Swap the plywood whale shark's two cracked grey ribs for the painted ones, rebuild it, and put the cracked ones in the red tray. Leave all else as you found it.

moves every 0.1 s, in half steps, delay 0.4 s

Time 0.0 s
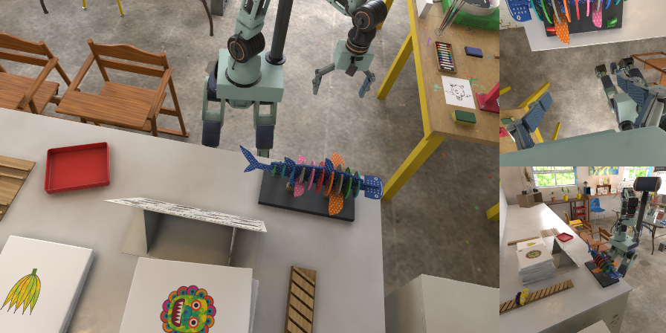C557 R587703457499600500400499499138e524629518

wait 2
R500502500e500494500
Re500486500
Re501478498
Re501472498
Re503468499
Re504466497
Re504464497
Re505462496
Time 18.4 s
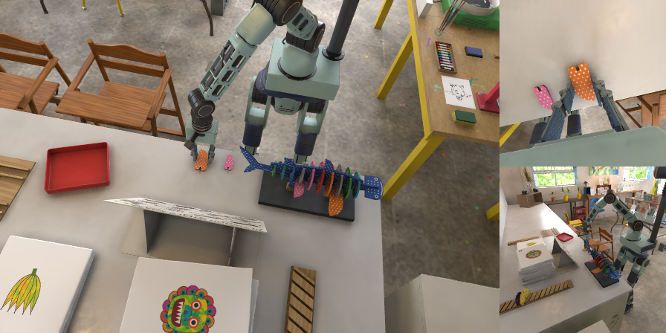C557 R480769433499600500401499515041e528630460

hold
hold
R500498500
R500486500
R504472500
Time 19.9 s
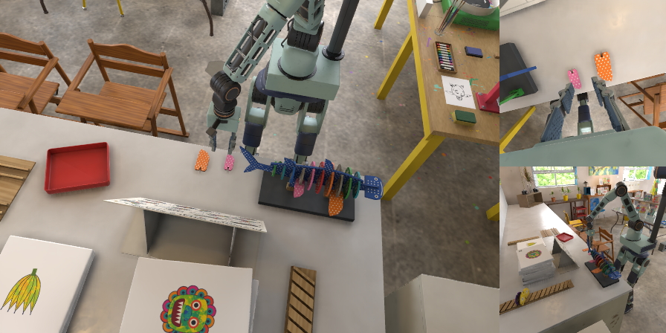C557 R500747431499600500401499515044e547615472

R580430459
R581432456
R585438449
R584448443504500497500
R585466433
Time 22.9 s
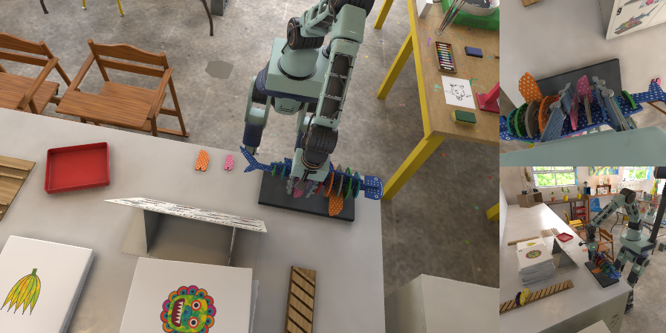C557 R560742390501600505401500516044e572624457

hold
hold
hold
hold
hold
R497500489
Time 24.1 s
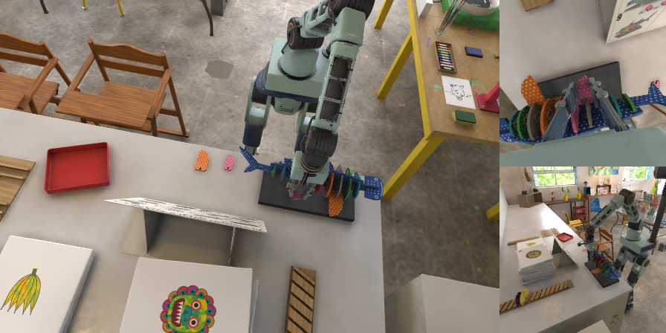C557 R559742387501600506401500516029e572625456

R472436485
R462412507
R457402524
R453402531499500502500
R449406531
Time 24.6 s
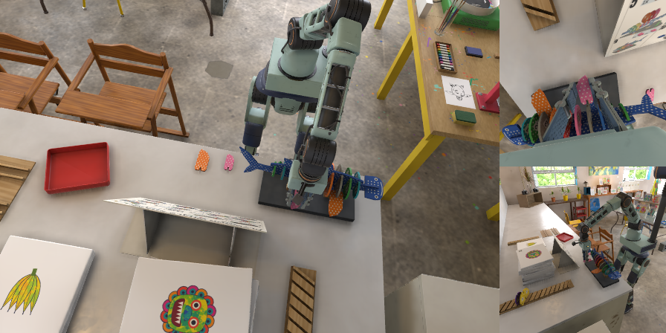C557 R556737377501600506401500516029e570630451

R439410532500500500500
R428414531e479476534
R418426532500498500500e479484525
R412440531
R403456531499500502500
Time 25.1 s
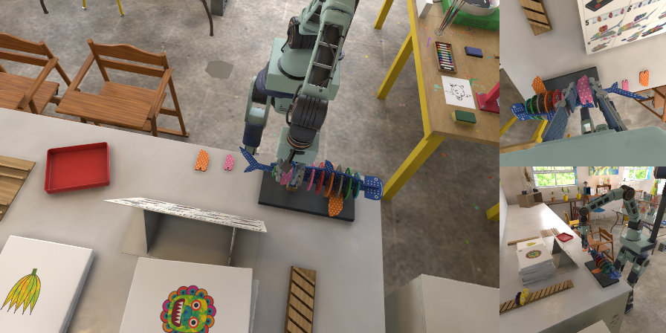C557 R543710384500600504401500516029e565619462

R395472533
R395500538
R400526541499500502500
R416554540497500501500
R432576540
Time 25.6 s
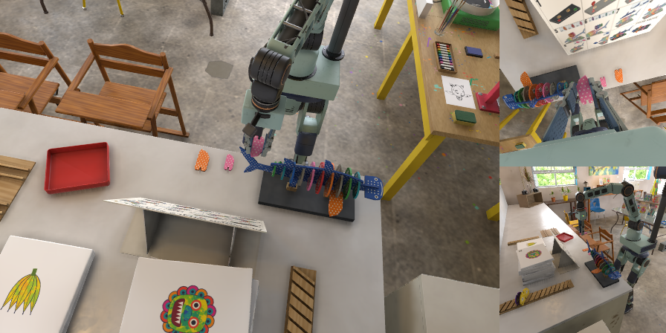C557 R518693393500600503401500516029e558615469

R448594536
R461602529498498504500
R472608521
R480608516
R488598509
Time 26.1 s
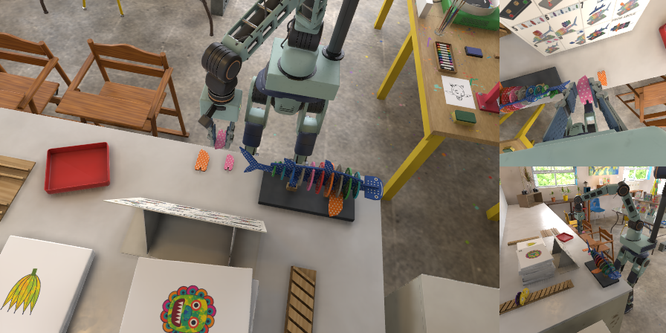C557 R495706405501600501401501516029e549615470

R494582503
R499558502e495520477
R500536500e499512486
R500514500e500504496
R499504502e501500498
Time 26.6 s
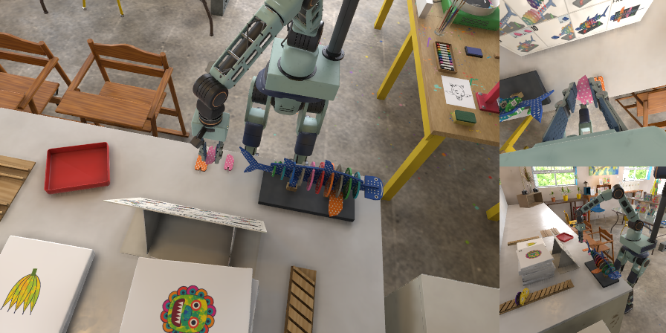C557 R489734410500600501401500515029e543620464

hold
hold
R501516498
R501538498
R500570500
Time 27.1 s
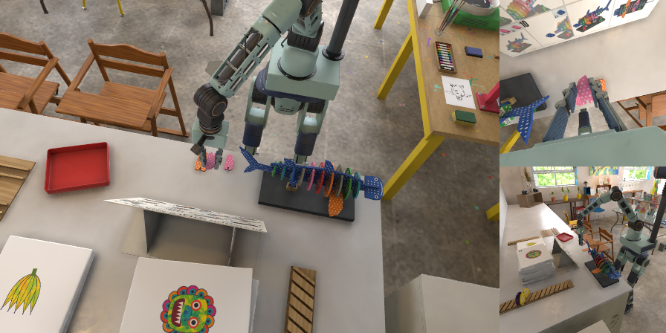C557 R489741410499600500401499515029e542623461

R500594500
R500594500
R499580502
R502554501
R500530500
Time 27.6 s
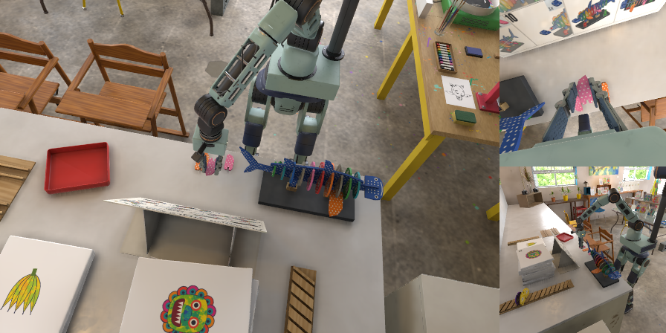C557 R489752410500600501401500515029e540627457

R500514500
hold
hold
hold
R500500500500500500513
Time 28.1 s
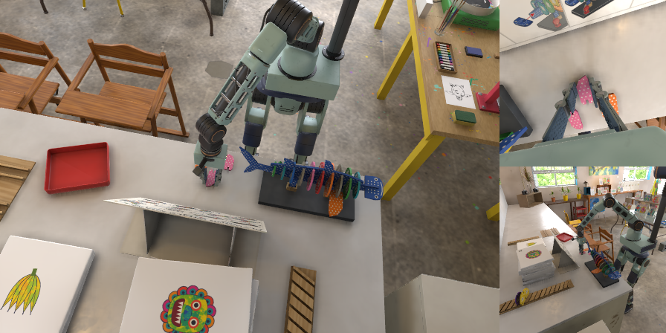C557 R489769410499600501401499515029e535636451

hold
hold
hold
R500492500
R501478498
R504452497
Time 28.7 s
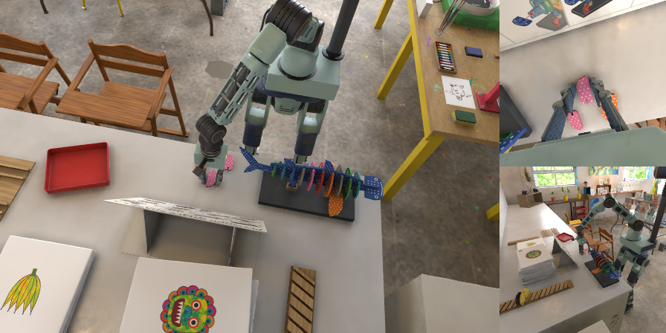C557 R489769410499600500401499515042e535636451

R509424496
R519404490
R535398483
R551402473503500499500e549464527
R564410467e551474519
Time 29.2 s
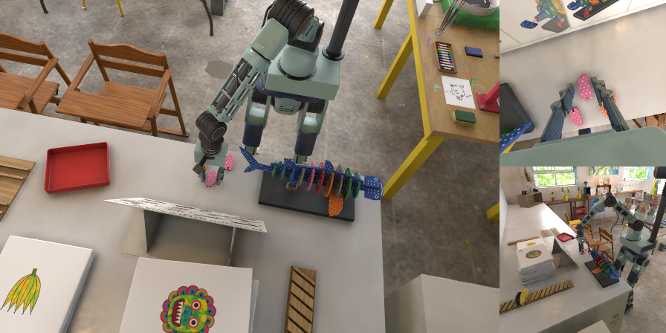C557 R490764410499600500401499515042e537633452

R578422463504500497514
R590436461
R600454464503500499500
R606466465504500500500
R609476469
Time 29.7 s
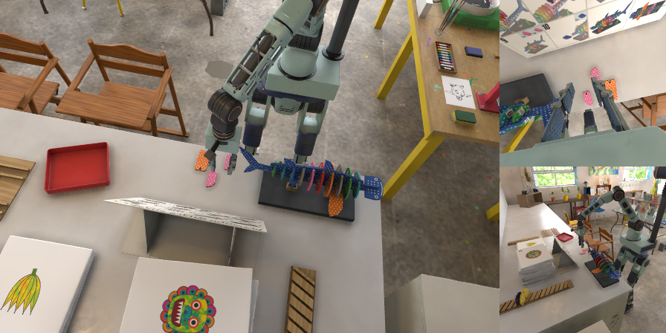C557 R500737404499600501401499515042e549622461

R612486471504500497500
R614494471
R615500474
R616502477503500499500
R615502479
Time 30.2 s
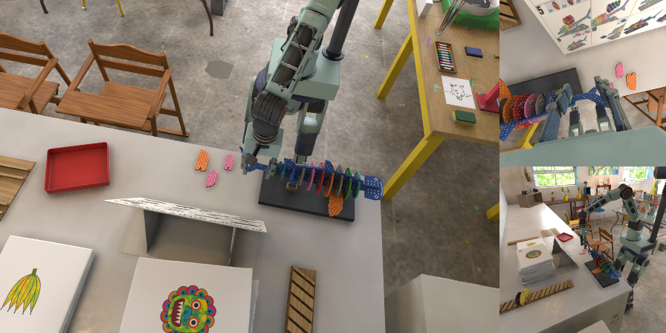C557 R528725394499600503401499515056e561618464

R613506478
R615510481501500498500e548518488
R609510485
R597510485501502498500
R572508489
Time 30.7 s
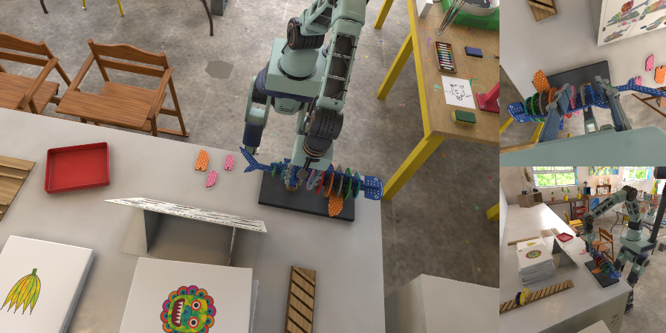C557 R559724386500600506401499515056e572620462

R547506494
R526504498
hold
R501500498
hold
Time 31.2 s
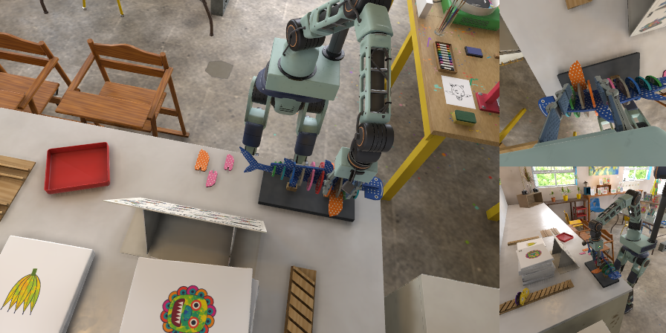C557 R586726381500600507401499516056e583625458

hold
R497516501501498498500
R497532501
R498552499503498499500
R500564500505498498500
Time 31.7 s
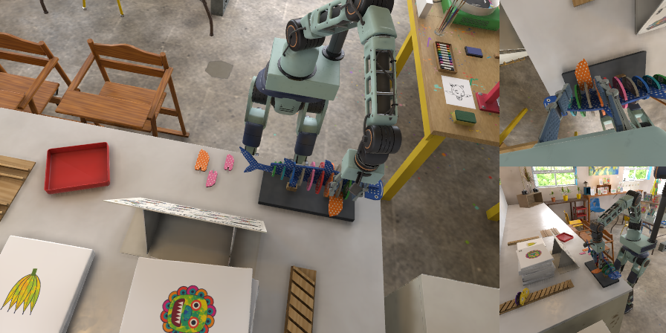C557 R590727381501600507401499516056e584626458

R498556499
R498536499
R499518502
hold
R500502500
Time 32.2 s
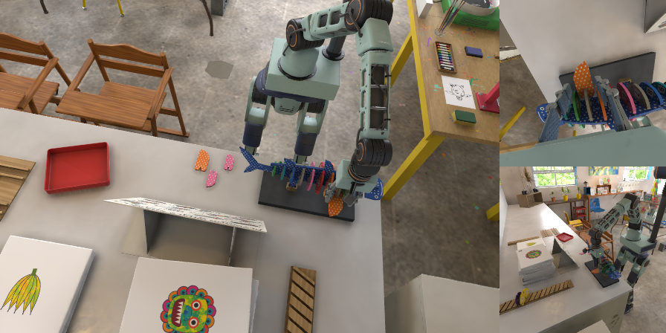C557 R589739381502600510401500514056e584630453

hold
R500500500500500500474
hold
hold
hold
hold
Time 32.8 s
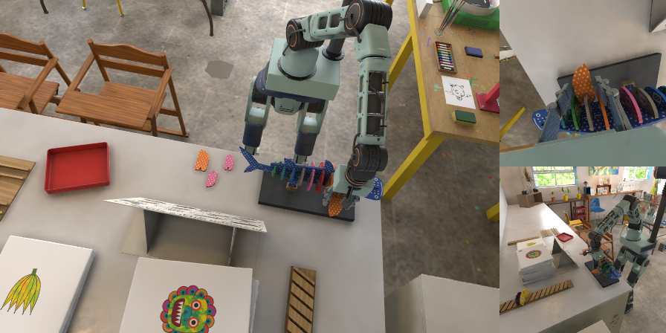C557 R589743381502600510401500514056e585632451

hold
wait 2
R499500490
R497502480
R495502468
R494502458
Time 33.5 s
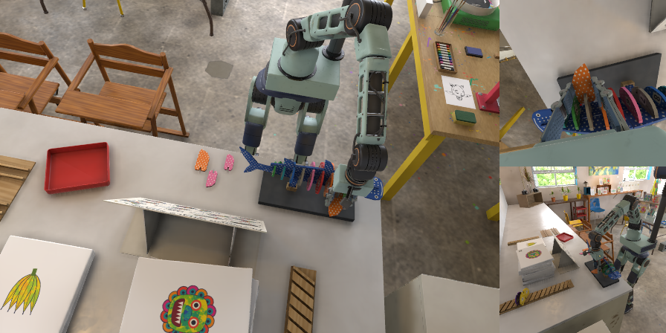C557 R589743381502600509401500514041e584632452

R493506462
R488506459
R468518455497500501500
R445536454495500502500
R426550468493500501500
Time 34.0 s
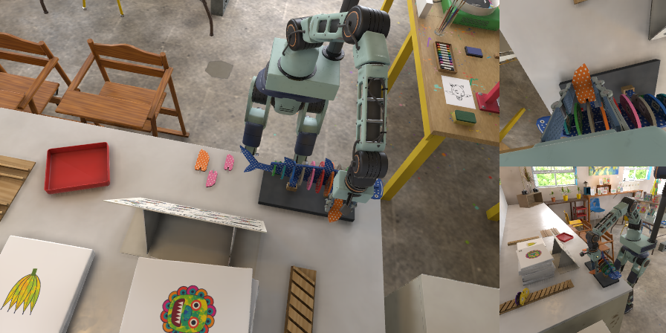C557 R588743375502599510401500514041e584637447

R417558481490500501500
R415562492489502503500
R422558496490502501500e478510490
R441552499495500502500e482514490
R462544502496500503500
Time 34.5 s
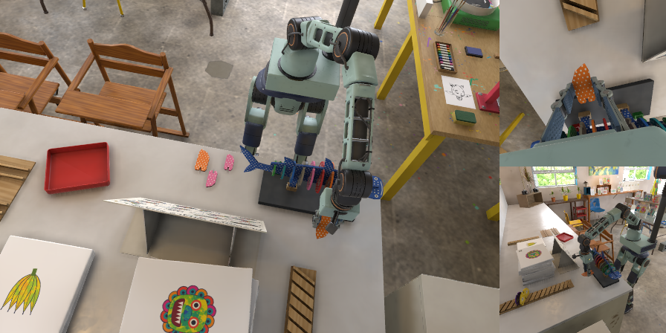C557 R577750364501600508401500514041e578646439

R484534500
R496522500
R500510500
hold
hold
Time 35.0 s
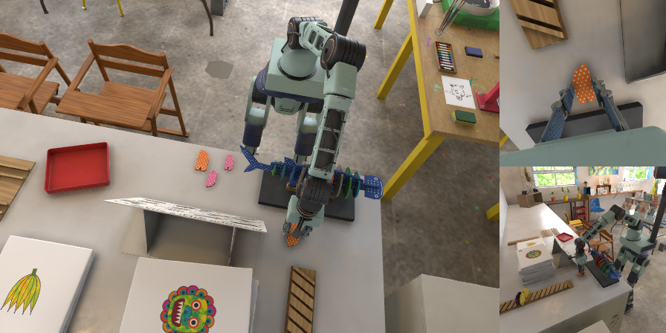C557 R558766363500600501401500515041e572650436

hold
R500500500500500500513
hold
hold
hold
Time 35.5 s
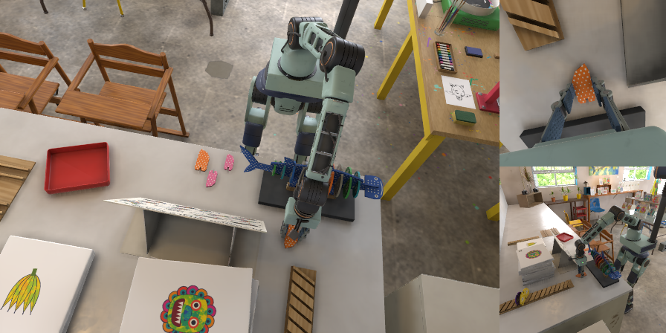C557 R558769363499600500401499515041e571651435

R500498500
R501488498
R500474496
R504456477496500500500
R508448452488500500540
